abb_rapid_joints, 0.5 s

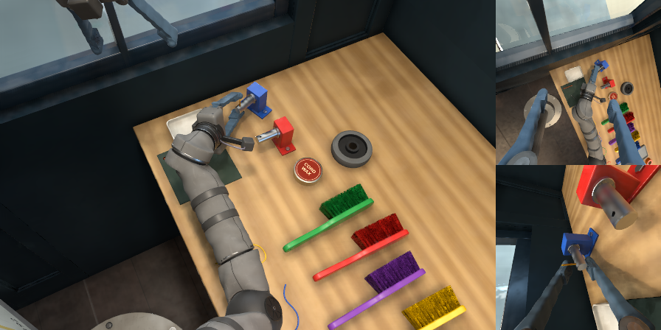R joints 44 13 -61 88 8 -69 -25, 720 12 53, 91 14 -39, -33 -34 -88, 29. L joints 152 19 -138 100 154 -68 -81, 539 101 358, 30 -7 -95, 46 -86 21, 124. Camera 189 -341 851, 43 25 -86, 54 -84 2
T_ROB_R: MoveAbsJ [44.4,13.1,-61.3,87.9,8.3,-69.3,-25.5], vmax, fine, tool0;
T_ROB_R: g_MoveTo 28.9;
T_ROB_L: MoveAbsJ [152.3,19.0,-137.6,100.2,154.0,-68.0,-81.1], vmax, fine, tool0;
T_ROB_L: g_MoveTo 124.0;

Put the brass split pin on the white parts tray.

T_ROB_R: MoveAbsJ [44.3,13.6,-61.6,88.5,8.5,-69.2,-26.0], vmax, fine, tool0;
T_ROB_R: g_MoveTo 28.4;
